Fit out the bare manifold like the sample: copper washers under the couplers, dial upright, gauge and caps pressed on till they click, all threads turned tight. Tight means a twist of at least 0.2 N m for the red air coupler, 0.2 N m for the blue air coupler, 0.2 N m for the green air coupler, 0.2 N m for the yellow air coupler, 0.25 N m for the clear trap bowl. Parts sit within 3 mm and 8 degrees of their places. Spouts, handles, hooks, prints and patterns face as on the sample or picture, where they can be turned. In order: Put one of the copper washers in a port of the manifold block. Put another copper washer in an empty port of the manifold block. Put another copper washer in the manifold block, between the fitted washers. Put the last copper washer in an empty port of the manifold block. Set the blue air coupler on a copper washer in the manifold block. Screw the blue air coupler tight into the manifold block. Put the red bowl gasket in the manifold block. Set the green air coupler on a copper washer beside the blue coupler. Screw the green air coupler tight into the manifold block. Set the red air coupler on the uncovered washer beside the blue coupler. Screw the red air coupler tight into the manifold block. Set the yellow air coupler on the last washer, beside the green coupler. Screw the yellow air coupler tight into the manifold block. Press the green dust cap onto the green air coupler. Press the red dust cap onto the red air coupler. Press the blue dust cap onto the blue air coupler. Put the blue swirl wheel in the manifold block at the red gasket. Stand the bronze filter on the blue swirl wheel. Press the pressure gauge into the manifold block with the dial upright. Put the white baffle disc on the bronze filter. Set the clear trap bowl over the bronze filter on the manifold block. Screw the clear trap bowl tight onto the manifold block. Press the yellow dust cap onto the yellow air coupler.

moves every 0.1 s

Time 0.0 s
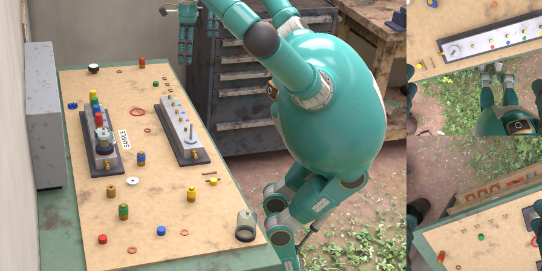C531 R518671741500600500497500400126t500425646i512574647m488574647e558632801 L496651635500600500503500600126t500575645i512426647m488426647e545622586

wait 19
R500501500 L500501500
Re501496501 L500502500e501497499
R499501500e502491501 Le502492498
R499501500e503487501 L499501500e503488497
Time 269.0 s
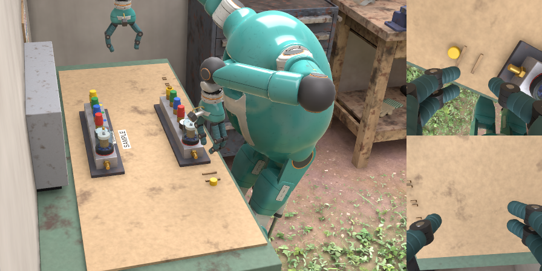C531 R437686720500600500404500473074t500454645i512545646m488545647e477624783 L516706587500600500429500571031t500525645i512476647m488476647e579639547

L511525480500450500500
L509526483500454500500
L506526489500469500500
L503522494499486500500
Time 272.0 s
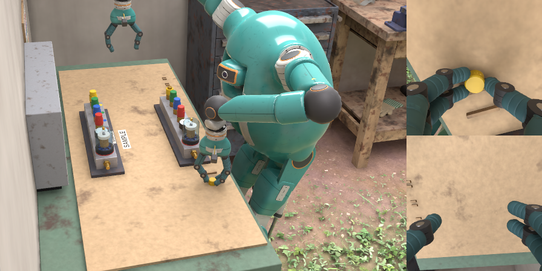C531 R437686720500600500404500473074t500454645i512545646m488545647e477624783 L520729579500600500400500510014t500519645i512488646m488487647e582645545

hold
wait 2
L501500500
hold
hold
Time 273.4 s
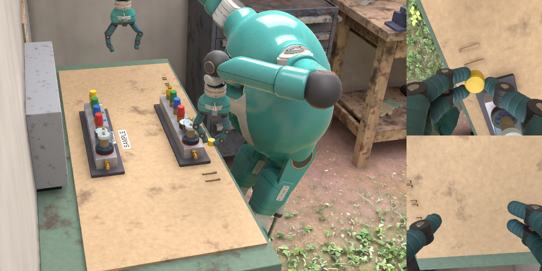C531 R437686720500600500404500473074t500454645i512545646m488545647e477624783 L517698590499600500400499505014t500519646i512488646m488488646e578636547

L478479551500494499500e442492504
L476490555500494500500
L476498557501494500500
L475502557501494500500
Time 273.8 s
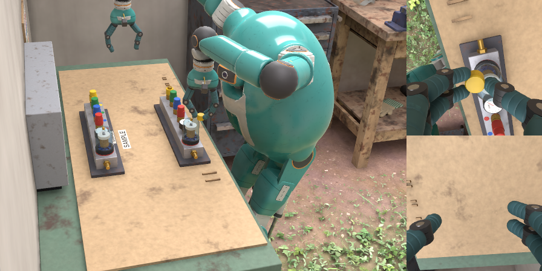C531 R437686720500600500404500473074t500454645i512545646m488545647e477625783 L508692614500600500400500497014t500519646i512488646m488488646e551634553

L475505558501494500500e436496530
L476505557500494501500e441495536
L476505557500494501500e445496541
L476505557501494500500e451497544
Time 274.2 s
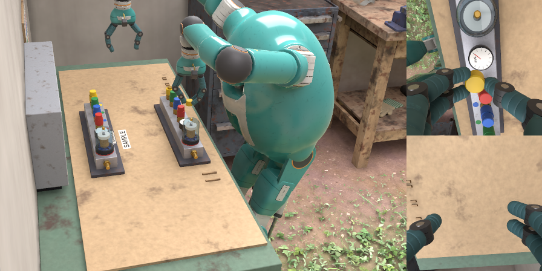C531 R437686720500600500404500473074t500454645i512545646m488545647e477625783 L498694639500600499401500488014t500519646i512488646m488488646e525632570

L476504558501494500500
L476504558501495501500
L476506557500495501500
L476506556500494501500
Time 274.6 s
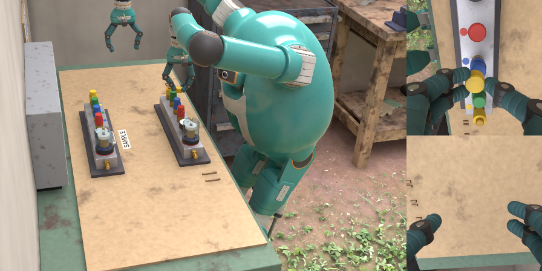C531 R437686720500600500404500473074t500454645i512545646m488545647e477625783 L489696665500600500402500479014t500519646i512488646m488488646e508631594

L478507552501494501500
L481509546501495500500
L485510536
L490511525500498501500
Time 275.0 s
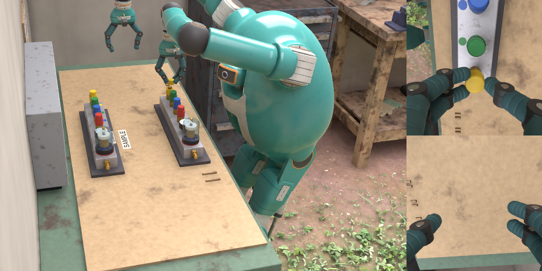C531 R437686720500600500404500473074t500454645i512545646m488545647e477625783 L482700686501600500404501472014t500519646i512488646m488488646e501634614

L495507512
hold
hold
L500500500
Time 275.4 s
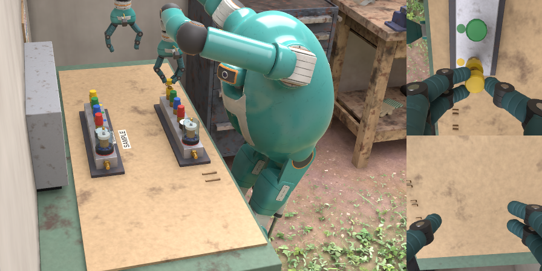C531 R437686720500600500404500473074t500454645i512545646m488545647e477625783 L481702689500600500404500471014t500519646i512488646m488488646e501635617

L500501500
L501505500
L501509499
L501511499
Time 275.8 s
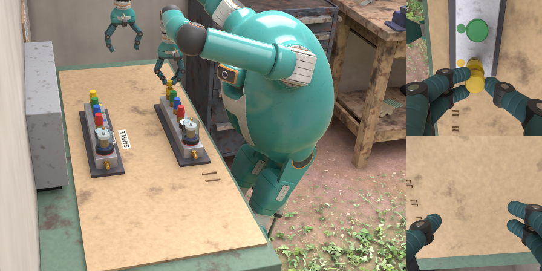C531 R437686720500600500404500473074t500454645i512545646m488545647e477625783 L481704689500600500404500471014t500519646i512488646m488488646e500636617

L501509500
L500505501
L500502500t500493498i500503499m500503499
hold
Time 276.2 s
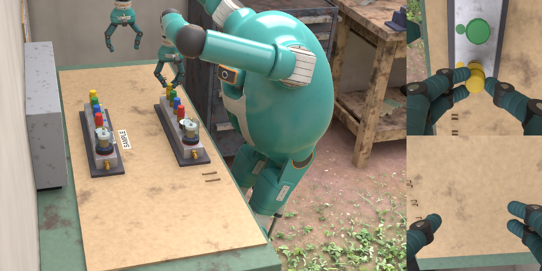C531 R437686720500600500404500473074t500454645i512545646m488545647e477625783 L481706689500600500404500471014t500519646i512488646m488488646e500637617

hold
Lt500491497i500506498m500507498
Lt500482491i500513494m500514494
L500503500t500472485i500521490m500522490
L500506500t500470483i500523488m500523488
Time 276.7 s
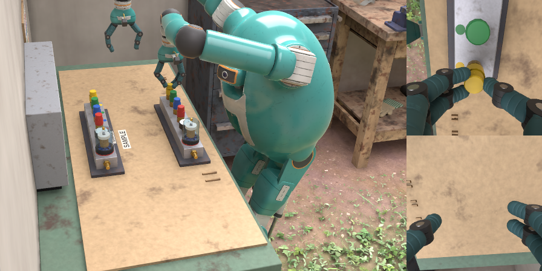C531 R437686720500600500404500473074t500454645i512545646m488545647e477625783 L481706689500600500404500471012t500517645i512488646m488488646e500637617

L500508500t500470483i500524488m500525488
L500510500t500467480i500527486m500527486
L501513500t500464476i500530483m500530483
L501514500t500462475i500531482m500531482
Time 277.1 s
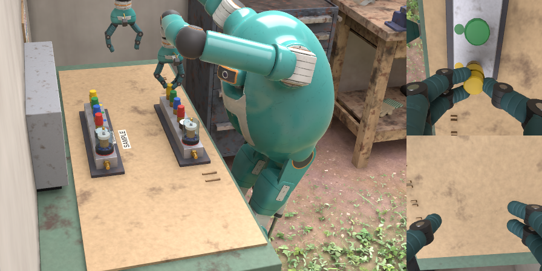C531 R437686720500600500404500473074t500454645i512545646m488545647e477625783 L481707689499600500404499471011t500516644i512489645m488489645e500638617

L501514500
hold
hold
L501509500
L501505500
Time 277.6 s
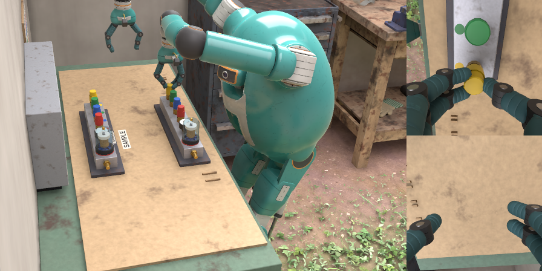C531 R437687720500600500404500473074t500454645i512545646m488545647e477625783 L481707689500600500404500471010t500516644i512489645m488489645e500638617

L501501500
L501498500
L501498500
hold
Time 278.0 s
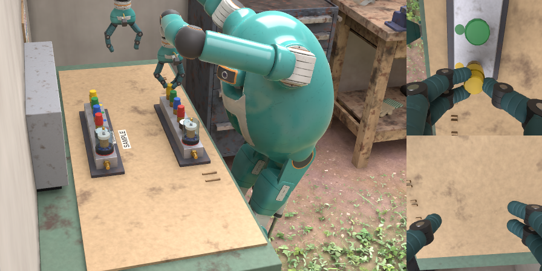C531 R437686720500600500404500473074t500454645i512545646m488545647e477625783 L481707689500600500404500471010t500516644i512489645m488489645e500638617

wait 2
Lt500470483i500524488m500524488
Lt500489496i500509497m500509497
Lt500501500i500499500m500499500
Lt500502500i500498500m500498500
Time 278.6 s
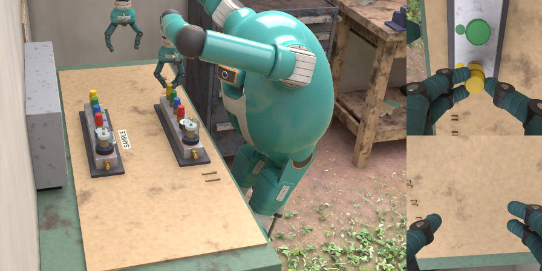C531 R437686720500600500404500473074t500454645i512545646m488545647e477625783 L481707689500600500404500471015t500519645i512488646m488487646e500638617

Lt500502500i500497500m500497500
Lt500502500i500496500m500496500
Lt500505500i500491500m500492500
Lt500505500
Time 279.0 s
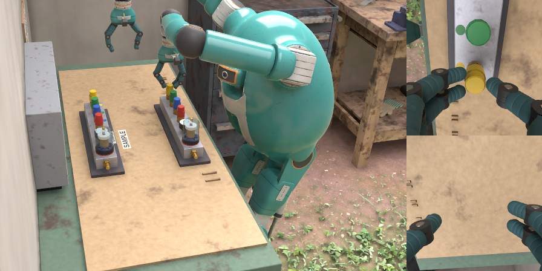C531 R437686720500600500404500473074t500454645i512545646m488545647e477625783 L481706689500600500404500471025t500523645i512482646m488481646e500637617

Lt500503500
Lt500499501i500498501
Li500499501
hold
L500499499t500504500i500495500m500495500
L504494491t500513500i500487500m500486501
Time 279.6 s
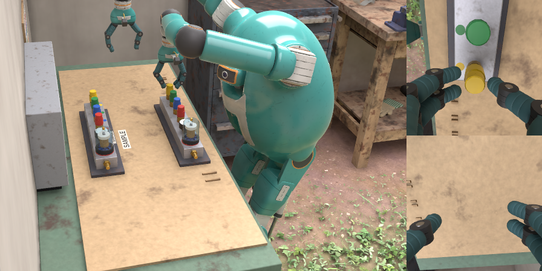C531 R437686720500600500404500473074t500454645i512545646m488545647e477625783 L481706689500600500404500471030t500524646i512477647m488477646e500637617

L508488481t500521500i500479500m500479501
L513486468t500519500i500481500m500481500
L517486457
L521487449
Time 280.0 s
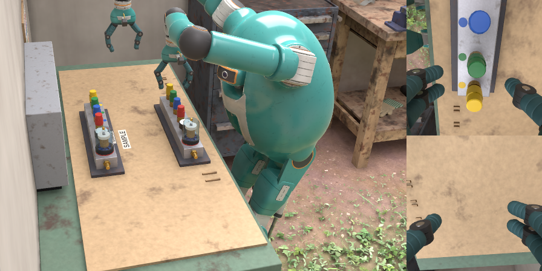C531 R437686720500600500404500473074t500454645i512545646m488545647e477625783 L486701675499600500404499471072t500545646i512456647m488457647e504634603

L522488446
L523489444
L523490444
L523489443e544495451
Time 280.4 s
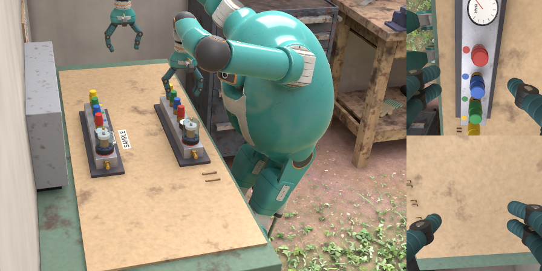C531 R437686720500600500404500473074t500454645i512545646m488545647e477625783 L494696651499600500404499471075t500547646i512454647m488455647e517631579

L523489443e549496455
L523490443500500499500e554497459
L523490444
R500501500500500500500 L523490444
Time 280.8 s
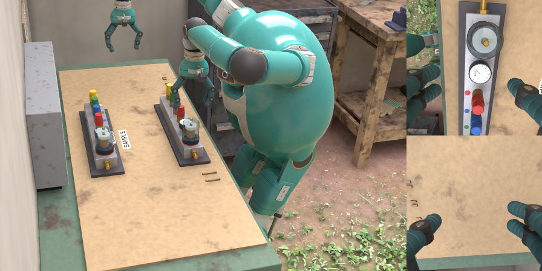C531 R437686720500600500404500473074t500454645i512545646m488545647e477625783 L503691626500600501404500471075t500547646i512454647m488455647e539630560

L523489444
L523490444
L522491444
L522492444
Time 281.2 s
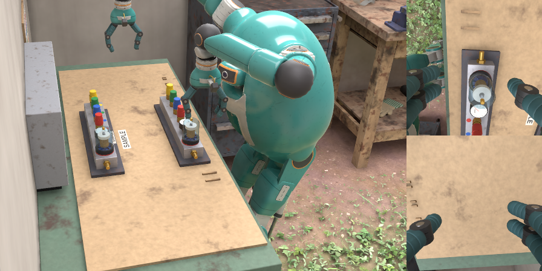C531 R437686720500600500404500473074t500454645i512545646m488545647e477625783 L512687601500600501404500471075t500547646i512454647m488455647e567632549

L521494448
L516499460
L511504473
L505504487
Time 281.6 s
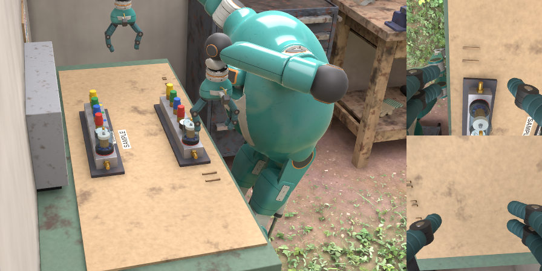C531 R437686720500600500404500473074t500454645i512545646m488545647e477625783 L518686582500600501404500471075t500547646i512454647m488455647e585633548

hold
hold
hold
L500500500
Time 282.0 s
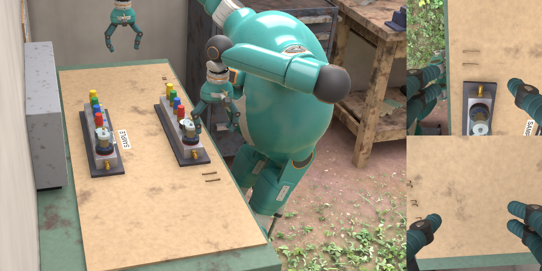C531 R437686720500600500404500473074t500454645i512545646m488545647e477625783 L518686581500600500404500471075t500547646i512454647m488455647e586633549

hold
hold
hold
hold
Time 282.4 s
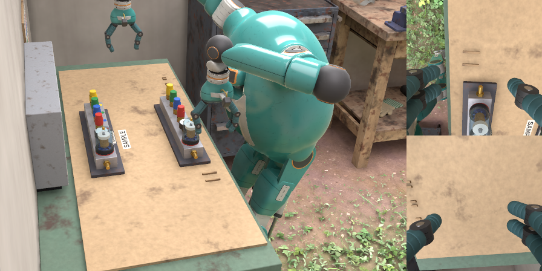C531 R437686720500600500404500473074t500454645i512545646m488545647e477625783 L519686581500600500404500471075t500547646i512454647m488455647e586633549

hold
hold
hold
hold
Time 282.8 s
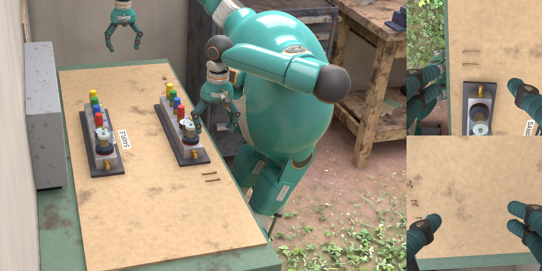C531 R437686720500600500404500473074t500454645i512545646m488545647e477625783 L519686581500600500404500471075t500547646i512454647m488455647e586633549

done
